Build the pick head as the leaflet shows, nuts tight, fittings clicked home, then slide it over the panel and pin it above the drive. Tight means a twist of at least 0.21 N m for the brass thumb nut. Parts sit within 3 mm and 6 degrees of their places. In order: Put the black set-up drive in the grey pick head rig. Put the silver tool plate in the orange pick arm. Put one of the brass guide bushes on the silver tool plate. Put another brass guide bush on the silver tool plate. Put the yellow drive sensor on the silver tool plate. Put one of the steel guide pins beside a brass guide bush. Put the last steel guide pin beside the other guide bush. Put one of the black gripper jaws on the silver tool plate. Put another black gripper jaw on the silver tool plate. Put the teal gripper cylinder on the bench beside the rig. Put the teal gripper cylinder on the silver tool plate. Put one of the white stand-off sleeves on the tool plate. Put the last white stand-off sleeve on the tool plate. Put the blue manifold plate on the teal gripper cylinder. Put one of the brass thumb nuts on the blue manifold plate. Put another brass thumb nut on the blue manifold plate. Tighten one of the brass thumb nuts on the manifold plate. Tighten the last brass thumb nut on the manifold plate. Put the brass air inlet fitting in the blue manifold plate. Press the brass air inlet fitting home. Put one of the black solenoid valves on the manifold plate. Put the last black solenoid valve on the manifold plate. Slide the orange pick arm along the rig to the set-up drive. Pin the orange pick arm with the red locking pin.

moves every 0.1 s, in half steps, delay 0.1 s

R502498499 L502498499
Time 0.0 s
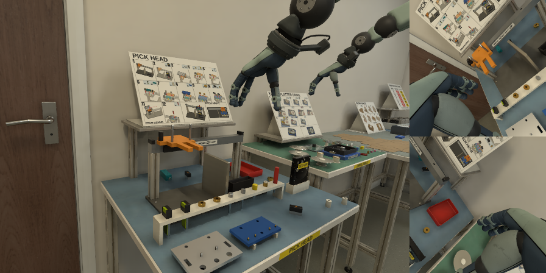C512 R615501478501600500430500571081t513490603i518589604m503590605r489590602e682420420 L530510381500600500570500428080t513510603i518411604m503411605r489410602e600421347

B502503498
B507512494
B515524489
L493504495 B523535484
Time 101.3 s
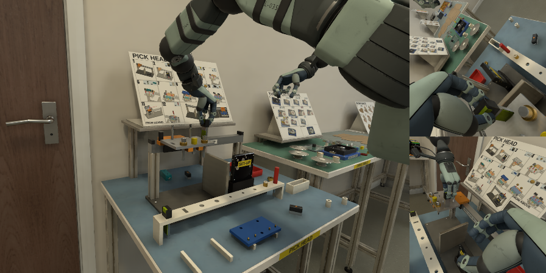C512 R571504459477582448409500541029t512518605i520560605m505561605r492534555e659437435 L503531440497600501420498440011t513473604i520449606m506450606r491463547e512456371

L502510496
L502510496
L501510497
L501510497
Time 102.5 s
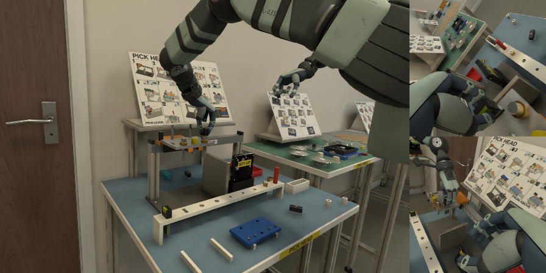C512 R571504459477582448409500541029t512518605i520560605m505561605r492534555e659437435 L503538440497600501420498440011t513473604i520449606m506450606r491463547e512459373

L501510497
L501510497
L501510497
L501510497
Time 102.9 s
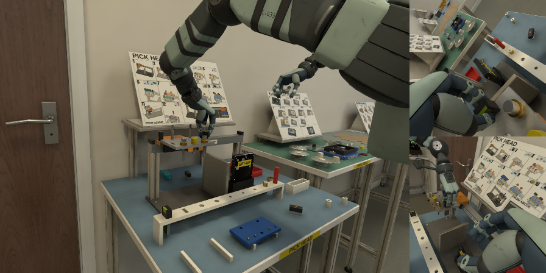C512 R571504459477582448409500541029t512518605i520560605m505561605r492534555e659437435 L504540440497600501420498440011t513473604i520449606m506449606r491463547e512460373

L501508497
L501504497
L501498497
hold
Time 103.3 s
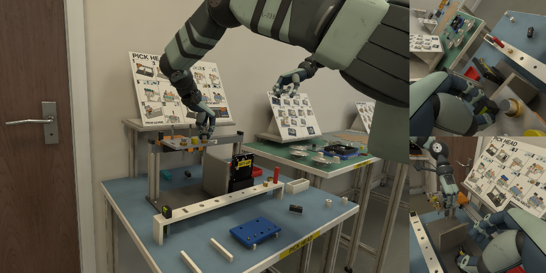C512 R571504459477582448409500541029t512518605i520560605m505561605r492534555e659437435 L504541439497600501420498440011t513473604i520449606m506450606r491463547e512461374

hold
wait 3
Lt500489497i499505498m499506498
Lt500496499i500502499m500502499
Lt500501500i500499500m500499500
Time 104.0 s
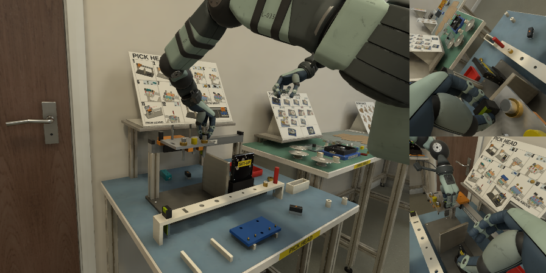C512 R571504459477582448409500541029t512518605i520560605m505561605r492534555e659437435 L504541440497600501420498440011t513474604i520449605m505449606r491463547e512461374

hold
Li500499500m500499500
Lt500501500i500499500m500499500
Lt500502500i500497500m500497500
Lt500507500i500493500m500493500r500501502
Lm500493499r500501504
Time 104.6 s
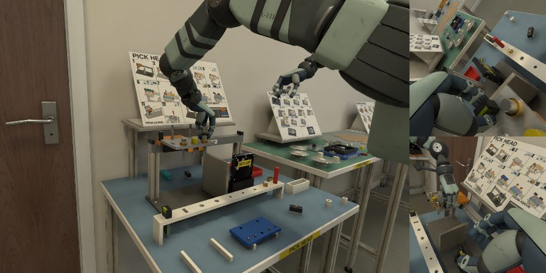C512 R571504459477582448409500541029t512518605i520560605m505561605r492534555e659437435 L503541440497600501420498440016t513476604i520447606m506447606r491463547e512461374

Lt500503500r500501504
Lm500498500r500501505
Lr500501504
Lr500501504
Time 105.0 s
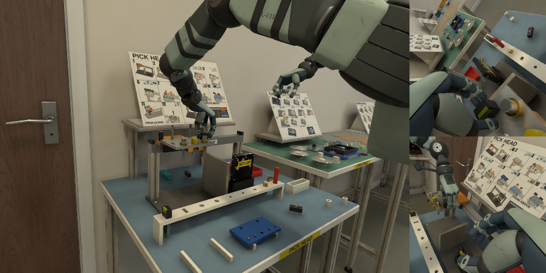C512 R571504459477582448409500541029t512518605i520560605m505561605r492534555e659437435 L503541440497600501420498440027t513481605i520441606m506440605r491465552e512461374

L501482497m500501500
L502466496
L506458490
L510462478
